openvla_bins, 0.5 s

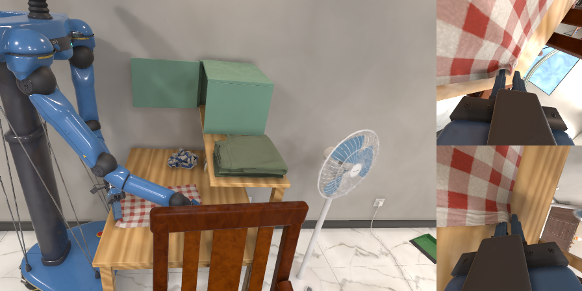R -75 339 1275, 42 49 77, 63 -77 14, 13. L -452 321 1224, 27 91 -32, 50 -42 -76, 19. Base. Camera 932, 10 -87 -47

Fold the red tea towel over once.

131 127 116 128 128 128 70 122 111 132 128 128 128 69 128 128 128
